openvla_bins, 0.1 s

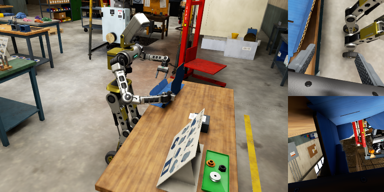R 247 -14 1813, 44 -18 88, -89 -26 38, 2. L 166 -185 2145, -32 94 -12, -88 -25 40, 80. Base. Camera 887, 4 -88 -47

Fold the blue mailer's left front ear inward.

128 128 128 128 128 128 0 127 130 128 128 128 128 184 128 128 128
